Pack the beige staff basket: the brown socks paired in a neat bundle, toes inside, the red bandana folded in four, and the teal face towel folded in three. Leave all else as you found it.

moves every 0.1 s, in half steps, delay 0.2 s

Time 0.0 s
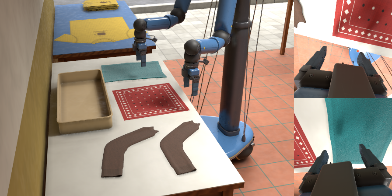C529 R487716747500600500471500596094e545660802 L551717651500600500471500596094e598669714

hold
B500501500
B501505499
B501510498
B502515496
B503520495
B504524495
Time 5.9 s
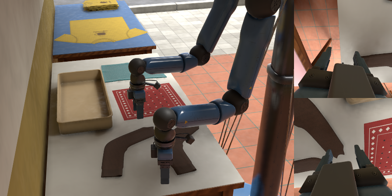C529 R486718597498600500472499596060e558661633 L509718490500600501500499600060e576668532

R514506497502454501500 L460506522502500501500
R512506497502454501500 L460506522
R512506497501454503500 L463506521502500501500
R512508497501454503500 L461506520504500502500
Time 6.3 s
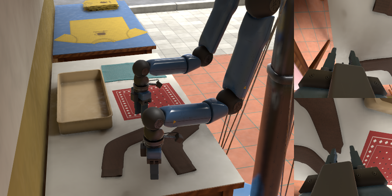C529 R489719596497600500440498580040e561663634 L500719495500600503501497600040e571667531

R512508497501454503500 L461506520
R512506497501454503500 L460506522503500499500
R514506497501454503500 L462506523
R514508497501454503500 L461506520502502501500
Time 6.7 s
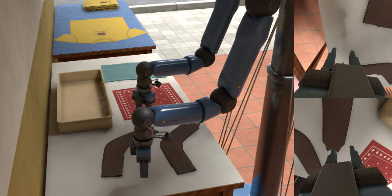C529 R491721596495600500416496554040e564664635 L492721500500600504501496600040e565665530

R512508497501454503500 L461506520
R512506497501454503500 L463506521502500501500
R512506497501454503500 L461504520504500502500
R512506497502454501500 L460506522
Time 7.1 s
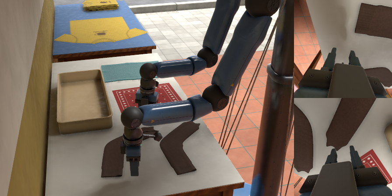C529 R494723595493600498402493521040e568665636 L483723504501600506502494600040e557662529

R512506497502454501500 L462506523502500501500
R514508497501454503500 L461506520502500501500
R514508497501454503500 L461506520
R512506497501454503500 L463506521502500501500
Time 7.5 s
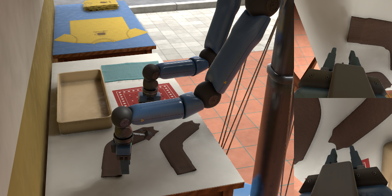C529 R497724594492600497401492485040e570666637 L474724509500600507502493600040e550658529

R512506497499456502500 L463504521
R512506497499460502500 L466504518503502499500
R510504498502470501500 L475504513
R505502498502478501500 L483502510502500501500
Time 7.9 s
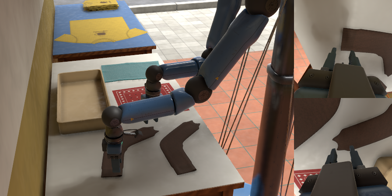C529 R500726593492600495413490452040e573667638 L466726514500600509502491600040e541653529

L491500505
hold
hold
hold
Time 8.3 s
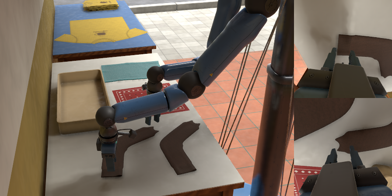C529 R501727593492600494422490438040e574668638 L461727516501599510503490599040e536649529

hold
R500514500 L500514500499500502500
R502530501 L499530502
R501538503 L498536504499500502500
R501536503 L497534503
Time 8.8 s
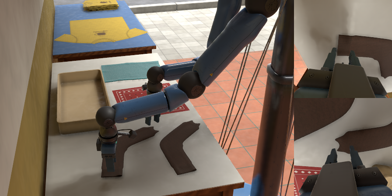C529 R501728593492600494422490438040e574667638 L461728516500600510503490599040e536649529

R499528502 L499530502499502502500
R500520500 L499520502
R500510500 L502510501
hold
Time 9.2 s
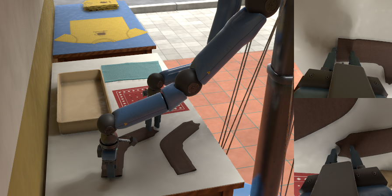C529 R501736593492600494422490438040e573667638 L461735516499600509504491599040e533646528

hold
R501504498500500500460 L501502503500500500490
R497504497 L499502506500500500490
R492504492 L501502513500500500490
